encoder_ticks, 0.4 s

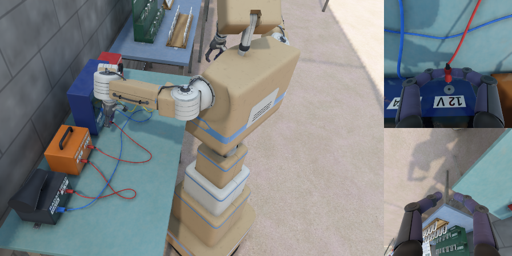R joints 118 47 -114 126 -78 -1 95, 376 -320 203, 23 -8 -97, 32 95 0, 23, tips 0 -20 146, 0 19 147. L joints 86 28 -110 70 -67 -2 80, 476 308 40, 8 6 -99, -60 80 0, 6, tips 0 12 128, 0 -11 129. Torso joints 555. Base. Camera -430 806 1037, 44 -55 -71, -73 -68 8
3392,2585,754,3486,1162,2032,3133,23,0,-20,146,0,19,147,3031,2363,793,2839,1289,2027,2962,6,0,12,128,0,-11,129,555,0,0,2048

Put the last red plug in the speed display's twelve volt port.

3392,2585,754,3486,1162,2032,3132,23,0,-20,146,0,19,147,3029,2364,794,2833,1293,2025,2962,0,0,-7,115,0,18,106,555,0,0,2048
